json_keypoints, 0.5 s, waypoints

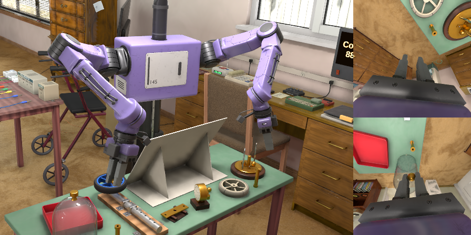R 562 -412 245, 12 -29 -95, 92 38 0, 19. L 527 246 231, 20 23 -95, -76 64 0, 26. Base. Camera 1609 -850 884, -80 49 -35, 50 86 6
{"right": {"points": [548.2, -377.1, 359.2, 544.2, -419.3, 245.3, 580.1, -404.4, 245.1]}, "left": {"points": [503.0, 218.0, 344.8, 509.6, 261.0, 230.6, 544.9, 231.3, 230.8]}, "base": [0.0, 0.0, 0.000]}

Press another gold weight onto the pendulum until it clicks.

{"right": {"points": [548.3, -376.5, 360.0, 553.2, -415.1, 246.0, 571.7, -407.4, 246.0]}, "left": {"points": [502.0, 218.7, 344.7, 508.8, 261.7, 230.5, 544.0, 231.9, 230.7]}, "base": [-0.2, 0.0, 0.313]}
